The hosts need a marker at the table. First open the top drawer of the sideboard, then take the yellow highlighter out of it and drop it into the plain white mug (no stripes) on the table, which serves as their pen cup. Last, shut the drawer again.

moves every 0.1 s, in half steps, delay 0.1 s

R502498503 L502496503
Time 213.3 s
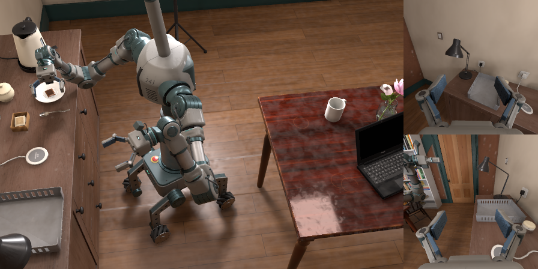C550 R350816566525507403403502475096e361879654 L427788468414507450450496586096e505855479

R502490503e495488511 L502490503
R502474503e490464531 L503474505498500501500e504482502
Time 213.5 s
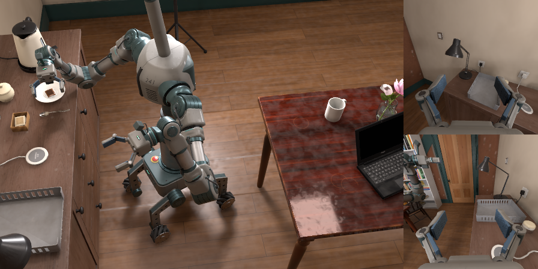C550 R350815566525507403403502475096e361879655 L427788468414508450450496586096e505854479

R503458505498500501500e490442541 L505458507e508464504
R503448508e491432540 L505448507e509452503
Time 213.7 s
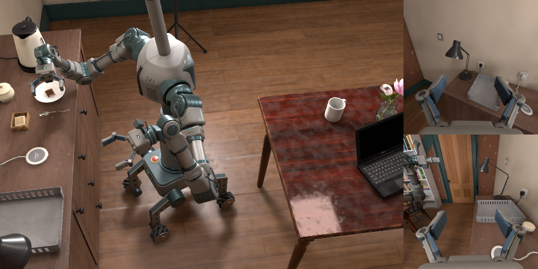C550 R351811566525507403403502475096e359872660 L427783469414507450450497586096e506850479

R502444506e489428534 L503444505e510444500
R499450503e494434526 L499448503e508448502
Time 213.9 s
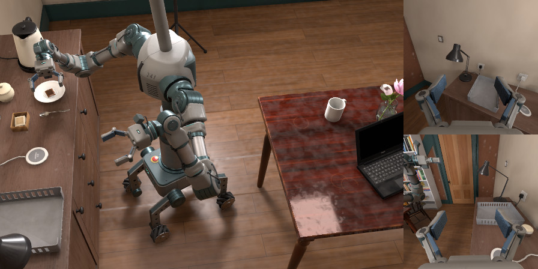C550 R351805566525506403403501475096e358864664 L428777469414507450450497586096e508844479

R498456501e498440521 L498454501e505456504
R498460504e500444522 L498458501e502462503
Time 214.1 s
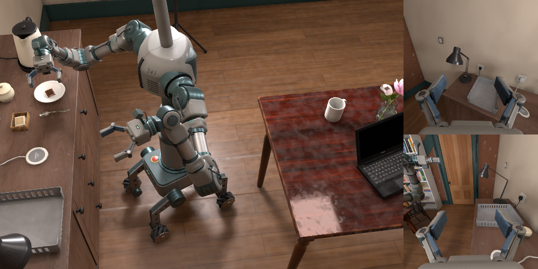C550 R351800566525507403403502475096e358857667 L427772469414507450450497586096e508838480

R499464503e500446522 L499464503e501466504
R499476503e504454524 L499476503e500480507
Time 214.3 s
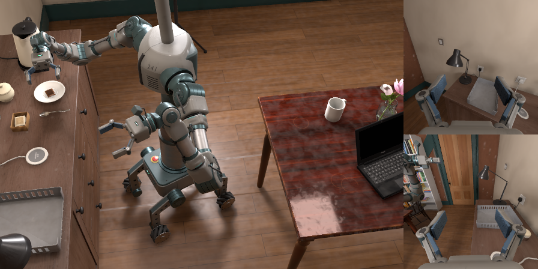C550 R351796566525507403403501475096e358851669 L427769469414507450450497586096e509834480

R499490503e503474518 L499490503
hold
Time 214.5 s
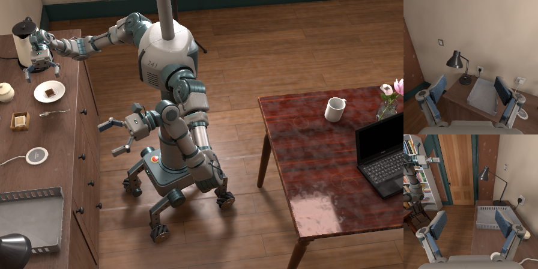C550 R351795566525506403403501475096e358848672 L427768469414507450450497586096e509834481

L499498503502500499500
hold
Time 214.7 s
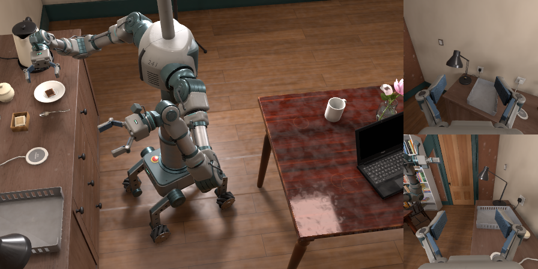C550 R350796566525507403403502475096e358848672 L427768468414507450450496586096e509834481

hold
B499499501
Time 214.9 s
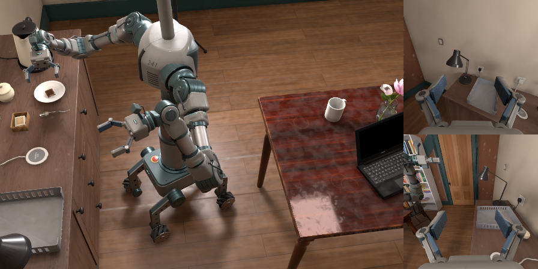C550 R350796566525507403403502475096e358848672 L427768468414508450450496586096e509833481

B496493505
B491483511
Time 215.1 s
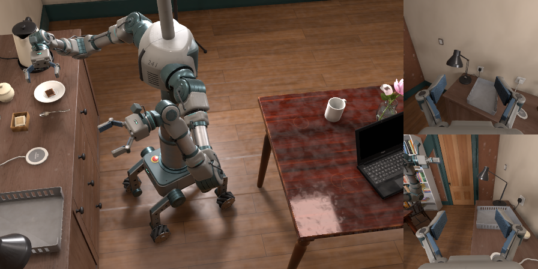C550 R351796565525507404403502475096e358848673 L428768468414508450449496586096e510833482

B485471517
R498496518499500498500 B479462523
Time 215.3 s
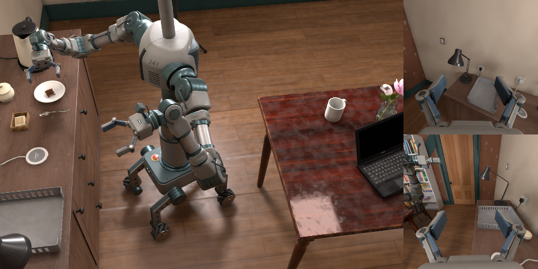C550 R352796566527507404404502473096e357848674 L431769471415508448448495585096e511833485

B475454528
B473448532
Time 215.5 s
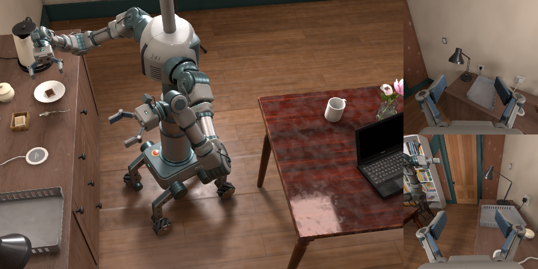C550 R354796576532507406405502468096e354848684 L438768484418508444444496582096e518832503

B471445535
B470444536
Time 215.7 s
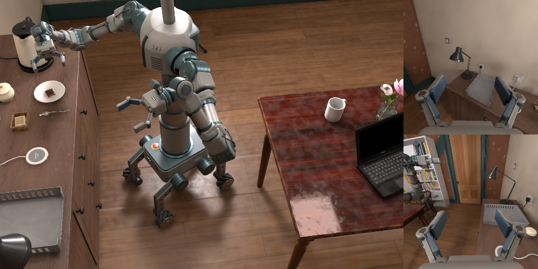C550 R355796582536506407407502464096e352848688 L442768494420507441440496580096e521831511

B470445535
B471448533
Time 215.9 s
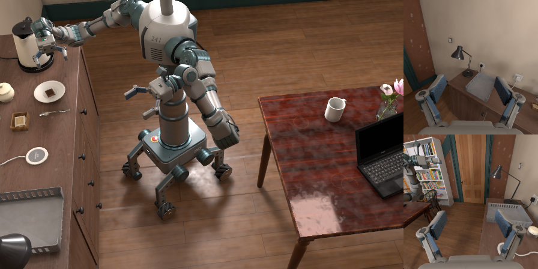C550 R356796592542506409409502458096e345848698 L449768510424508435435496576096e528832536

B475454530
B479460526
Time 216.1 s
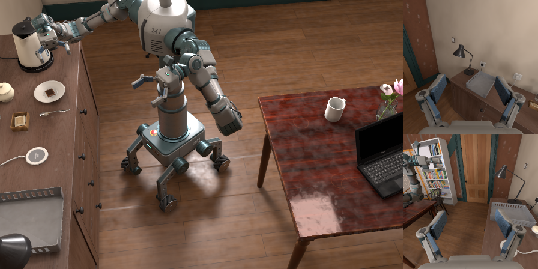C550 R357795600546506411411502454096e341848704 L454767522427507432432497573096e531833551

B483468520
B488479513
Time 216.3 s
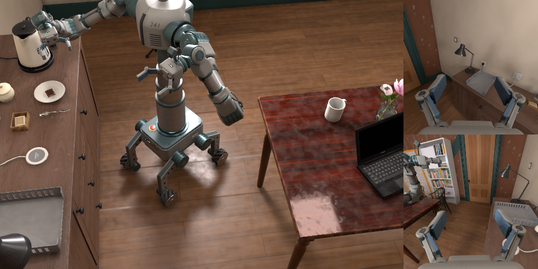C550 R357796604549506413413502451096e338848708 L456767530429508430429497571096e533833562

B494490506
hold
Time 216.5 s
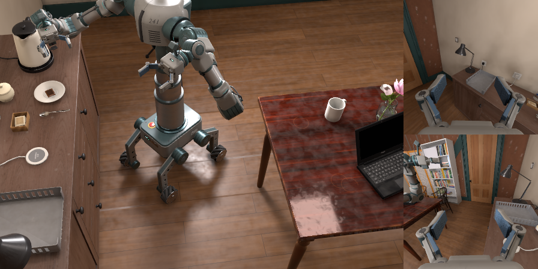C550 R357796607550506414413502450096e337848709 L457767534430507429428497570096e533834565

hold
hold
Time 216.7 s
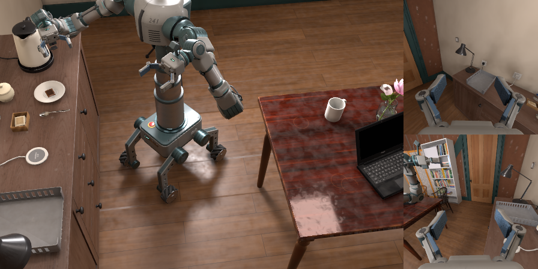C550 R358796605550507414413502450096e337848709 L458768531430508429428496570096e533834565

hold
hold
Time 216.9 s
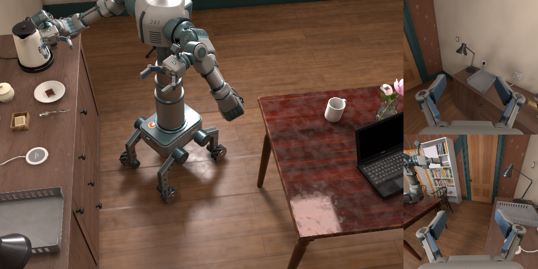C550 R359796604550507414413502450096e338848709 L458768531430508429428496570096e534834565

hold
hold
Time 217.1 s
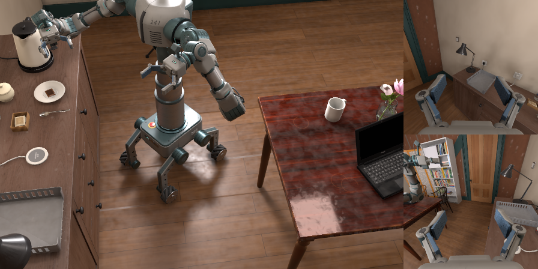C550 R358795605550507414413502450096e337848709 L458768531430508429428496570096e533833565

hold
hold
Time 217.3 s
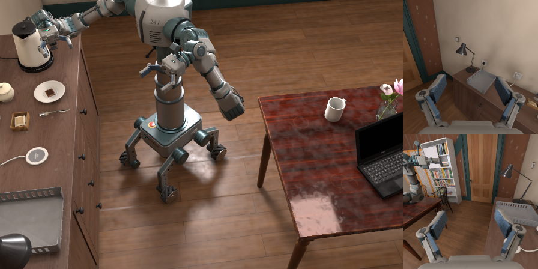C550 R358796605550507414413502450096e337848709 L457768532430508429428496570096e533833565

hold
L498498504500502500500
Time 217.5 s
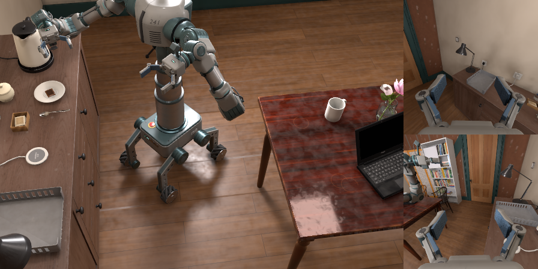C550 R358796605550507414413502450096e337848709 L458768532430508429428496570096e533833565

L485504506499506496500
L466514511497514492500
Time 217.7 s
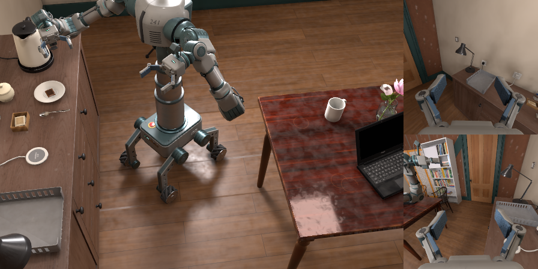C550 R358796605550507414413502450096e337848709 L456769532429509430430497571096e533833565

L446526518496524488500
L427538524494532485500
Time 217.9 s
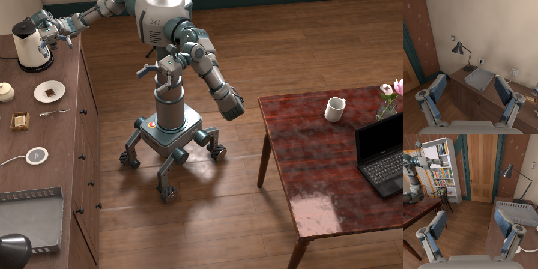C550 R358796605550507414413502450096e337848709 L451772533424511436436501577096e533834565

L412548534493540483500
L401558547494550485500e483514497
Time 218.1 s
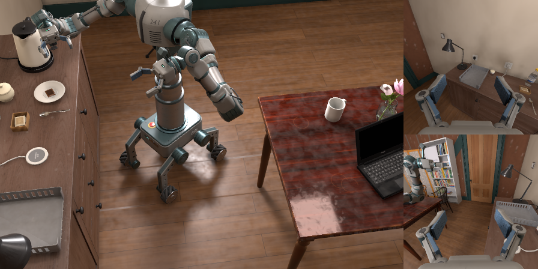C550 R358796605550507414413502450096e337848709 L441777536416515448448507585096e531835564

L396564557494556487500e484514499
L393570567494560492500e479518498
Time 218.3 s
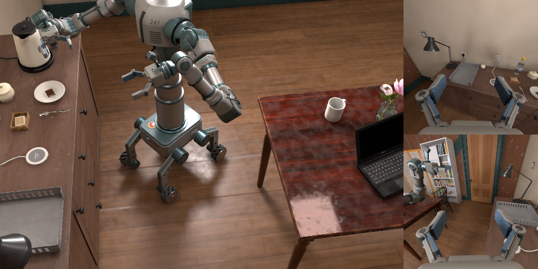C550 R358796605550507414413502450096e337848709 L433783540410518461462510592096e530835564

L396574574497560499500e477520499
L400576581502558506500e478524500
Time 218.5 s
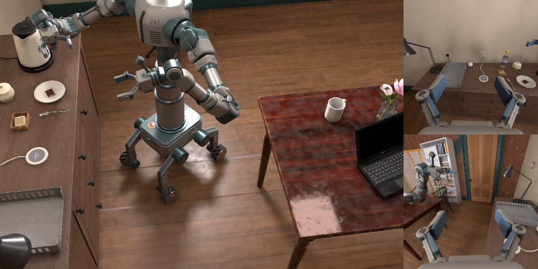C550 R358796605550507414413502450096e337848709 L418793549403520486489512599096e527838564

L409574580505554514500e477524501
L414576576509548520500e474526501
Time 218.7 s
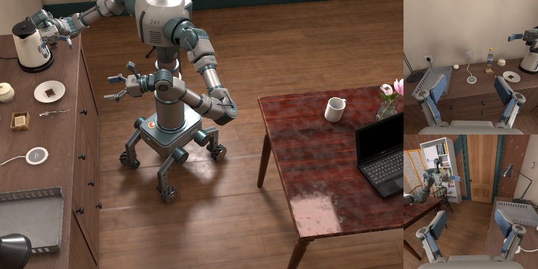C550 R358796605550507414413502450096e337848709 L408802557401516507508510599096e525840564

L422580566515536521500e472526502
L429584552519522521500e473526504
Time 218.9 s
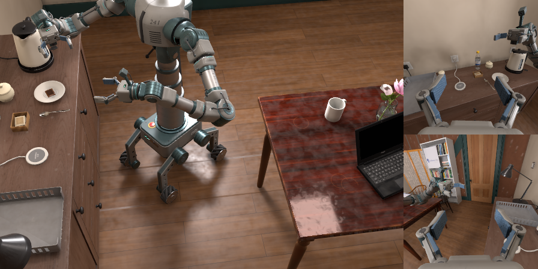C550 R358796605550507414413502450096e337848709 L399811564403507521522505597096e522843564

L434594538520510518500e475524505
L438610526518498512500e475526505
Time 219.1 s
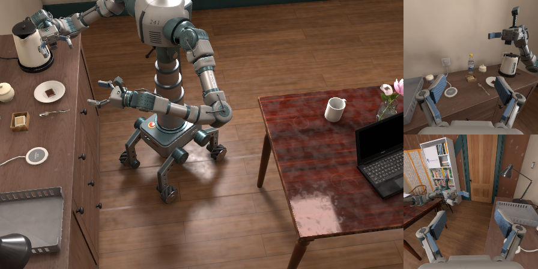C550 R358796605550507414413502450096e337848709 L394818567403500526526501597096e521844564

L444626514518486505500e475524505
L454644507515478494500e479522505
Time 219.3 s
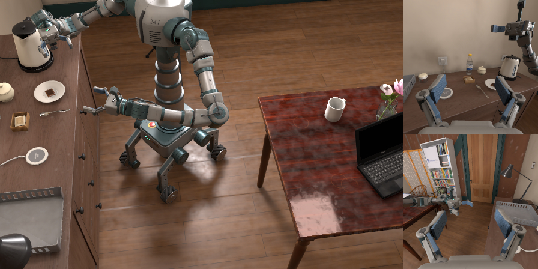C550 R358796605550507414413502450096e337848709 L385834569403494522522494597096e517848565

L466660504509474484500e480520506
L482672505505474475500e482516505
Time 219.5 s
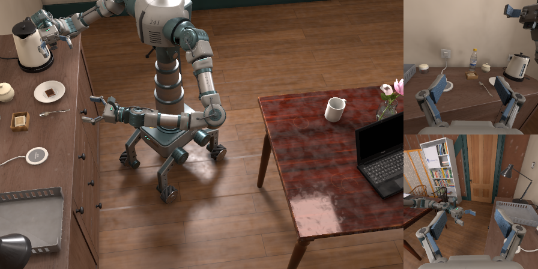C550 R358796605550507414413502450096e337848709 L381851570401498512513489599096e515851566

L498676508499474467500e483512504
L512672511494478463500e485508503
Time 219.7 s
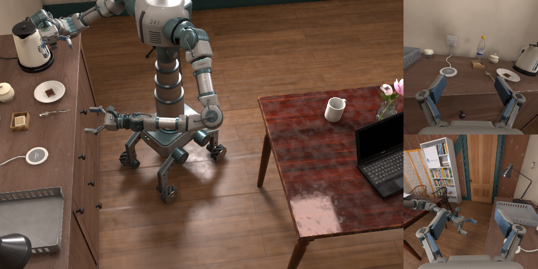C550 R358796605550507414413502450096e337848709 L380865570400506505505487599096e514852567

L526662513492482460500e486506500
L536644517493486461500e487504499
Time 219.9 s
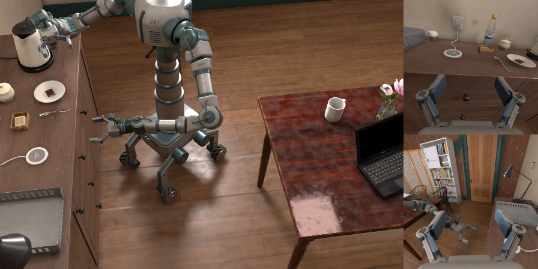C550 R358795605550507414413502450096e337848709 L382884571402520497495490599096e513854568

L537622515492490464500e486502497
L536600514491492470500
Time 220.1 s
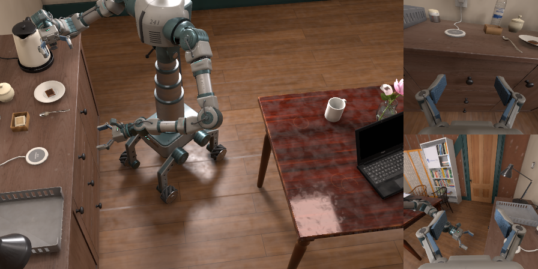C550 R358796605550507414413502450096e337848709 L387903573407536491489495599096e512855568

L532572512493496476500
L523546509496498483500
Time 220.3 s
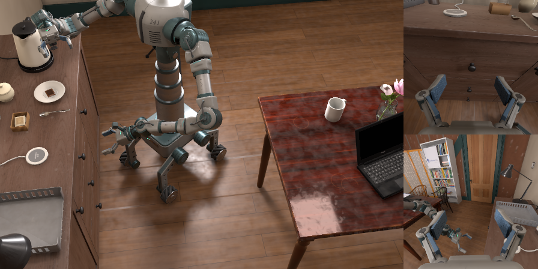C550 R358796605550507414413502450096e337848709 L391911575411544488486498599096e511855568

L511520505
L502504503501500497500
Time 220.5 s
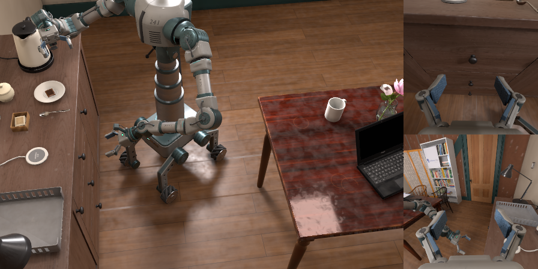C550 R358796605550507414413502450096e337848709 L392914575412546488486500599096e511855568

L501498502
hold
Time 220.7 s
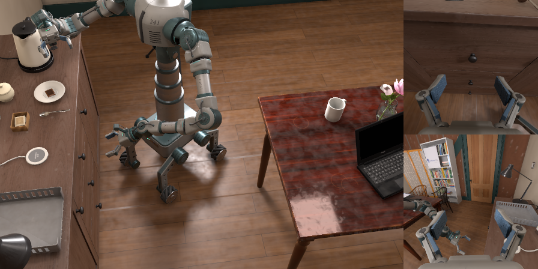C550 R358796605550506414413502450096e337848709 L392914575412547488486500599096e511855568

hold
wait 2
L499494503
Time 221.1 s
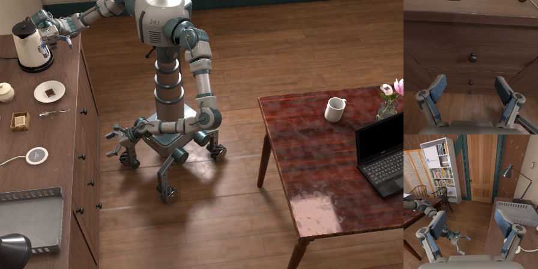C550 R358796605550506414413502450096e337848709 L392914575412547488486500599096e511855568

L501492504
hold
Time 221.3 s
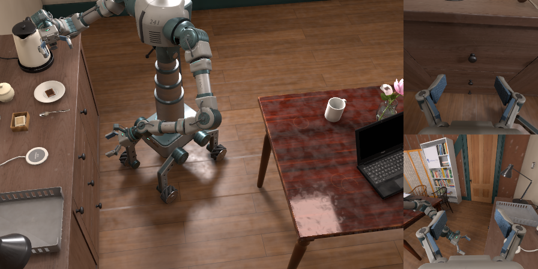C550 R358796605550506414413502450096e337848709 L392914575412547488486500599096e511855568

hold
L500498500500500500491
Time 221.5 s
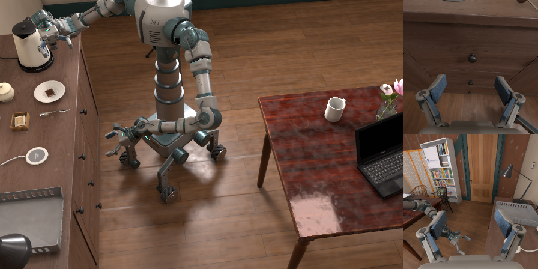C550 R358796605550506414413502450096e337848709 L392914575413547488486500599096e511855568

L484506499
L463518499500500500476
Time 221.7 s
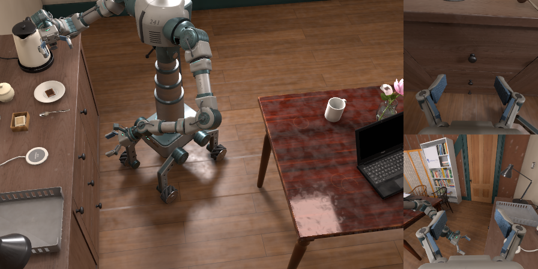C550 R358796605550506414413502450096e337848709 L392914575413547488486500599091e511855568

L441532499
L424542499497500499481
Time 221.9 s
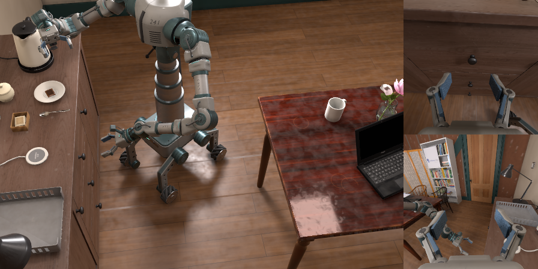C550 R358796605550507413413502450096e337848709 L384918575412547488486499599071e503858569

L420544497
L426540495500500500491
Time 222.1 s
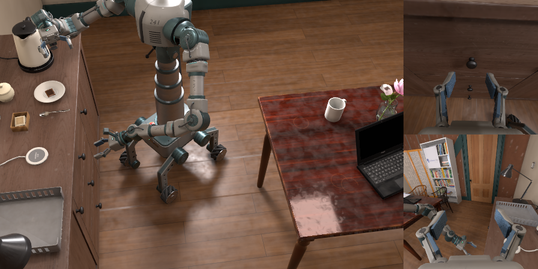C550 R358796605550507414413502450096e337848709 L375924574412547488486501599060e494863572

L439532496
L452524497500500500497
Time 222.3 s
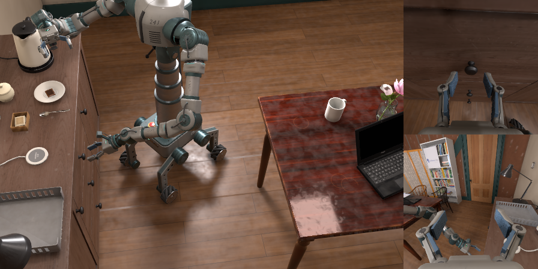C550 R358796605550507414413502450096e337848709 L368928573412547488487500599055e487865575

L463516496
L472512498499500498460
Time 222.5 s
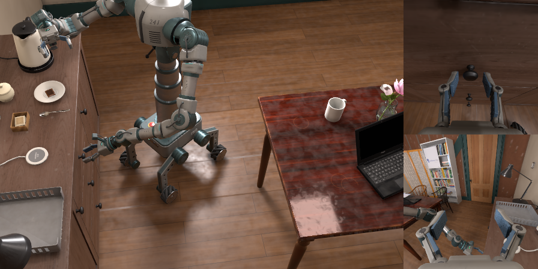C550 R358796605550506414413502450096e337848709 L364930573412547488487500599052e482867577

L484506499499498498460
L497500499500498500460
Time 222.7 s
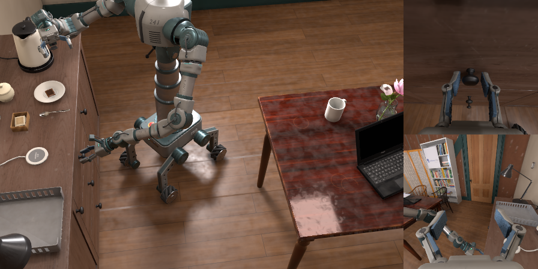C550 R358796605550506414413502450096e337848709 L362931572413547488487501599033e479867578

L501498502500500500490
L501498502500500500490
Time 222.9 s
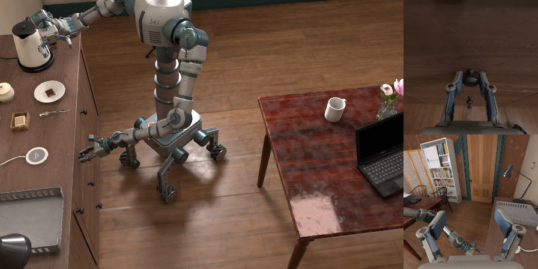C550 R358796605550506414413502450096e337848709 L362931572413547488487501599033e479867578

L515498504500500500490
L533498506
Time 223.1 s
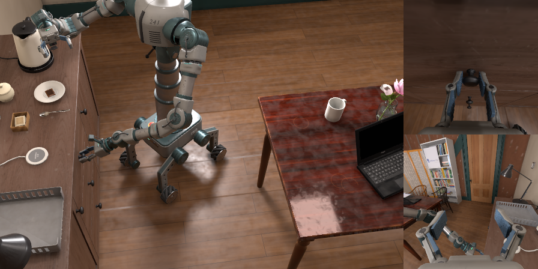C550 R358796605550506414413502450096e337848709 L362931572412547488486501599033e480867578

L565500509
L590500514
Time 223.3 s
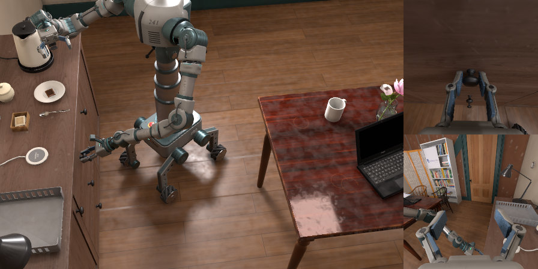C550 R357796605550506414413503450096e337848709 L366931573412547487486501599033e485868578

L608500515
L612502515
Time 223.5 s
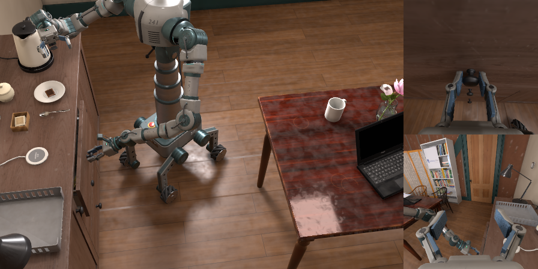C550 R357796605550506414413502450096e337848709 L374931574412546487486501599034e490868577

L612502515
L611502516
